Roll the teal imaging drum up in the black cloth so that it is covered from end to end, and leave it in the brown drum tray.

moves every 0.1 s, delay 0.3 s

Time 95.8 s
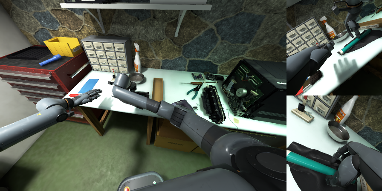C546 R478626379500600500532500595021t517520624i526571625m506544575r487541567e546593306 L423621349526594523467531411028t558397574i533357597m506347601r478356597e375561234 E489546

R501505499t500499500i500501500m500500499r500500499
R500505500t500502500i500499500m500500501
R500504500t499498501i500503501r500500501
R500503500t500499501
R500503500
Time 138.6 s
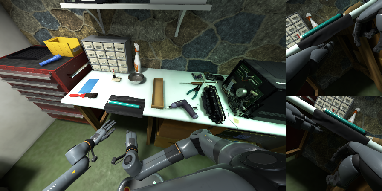C546 R477670312483590540502460592023t517520623i526573625m506544575r487540566e570611286 L443669318530590531470540414026t558397574i533357597m506352608r478356597e393599206 E489546

Rt515505501i501510500m500500505r500500502
Rt540526493i503535496m500511531r500499515
Rt551547478i506557482m500554549r499525546
Rt536562462i506552475m500597527r494576546
Rt501561457i504533477m500595493r492597517
Rt488539471i502515486r493579483
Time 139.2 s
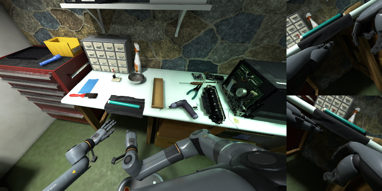C546 R477669312484590540502460592023t535526624i527587625m506544585r487539571e570611286 L443669318530590531470540414027t558397574i533357597m506350606r478356597e394599206 E489546

hold
Rt493505497m500506495 Lm500501500
R500501501t495503498i500501499r500503496 L501500501m500497496
R502504509t497502499 L502502509m500496495
R503506518 L503505519
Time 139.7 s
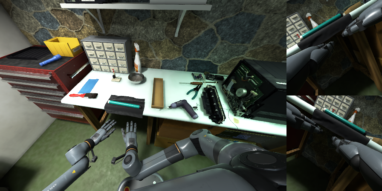C546 R477669312484590540502460592030t562600576i533642598m506651603r478641601e570611286 L443669318530590531470540414027t558397574i533357597m506350606r478356597e394599206 E489546

R504505524m500501499 L504504524
R505503526e504492510 L504502526
R505501525m500501498e503491511 L504501526
R505499524 L504500525501500501500
R504496519 L503496519
